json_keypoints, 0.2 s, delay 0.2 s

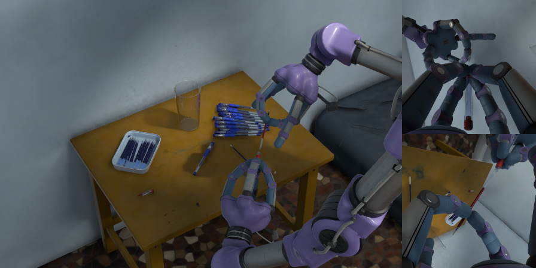R 516 -128 236, 35 59 -73, 67 38 63, 0, tips 0 -8 163, 118 0 176, 0 9 163, -118 0 176. L 480 -6 198, 27 -92 30, 11 -28 -95, 4, tips 0 11 178, 11 0 179, 0 -12 178, -13 0 178. Camera -64 1067 1420, 41 -61 -68, -85 -53 -3
{"right": {"points": [474.3, -199.4, 322.7, 509.6, -132.1, 229.3, 523.1, -124.6, 242.0], "thumb": [0.0, -8.2, 163.1], "index": [118.0, 0.0, 176.0], "middle": [0.4, 8.6, 163.2], "ring": [-118.0, 0.1, 175.8]}, "left": {"points": [447.5, 104.2, 162.4, 481.2, -9.1, 186.6, 478.6, -2.5, 209.2], "thumb": [0.0, 11.0, 178.5], "index": [10.8, 0.4, 178.7], "middle": [-0.3, -12.3, 177.8], "ring": [-12.5, 0.4, 177.9]}}

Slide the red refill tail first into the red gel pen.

{"right": {"points": [473.6, -194.8, 322.8, 508.7, -127.5, 229.3, 522.5, -119.8, 242.3], "thumb": [0.0, -4.7, 160.2], "index": [117.0, 0.0, 176.1], "middle": [0.4, 1.9, 158.4], "ring": [-117.0, 0.1, 175.9]}, "left": {"points": [447.6, 104.2, 162.3, 481.0, -8.5, 188.3, 478.8, -3.0, 207.4], "thumb": [-3.0, -10.1, 165.1], "index": [-19.3, 0.4, 156.7], "middle": [-0.3, 14.7, 158.8], "ring": [17.5, 1.4, 156.8]}}
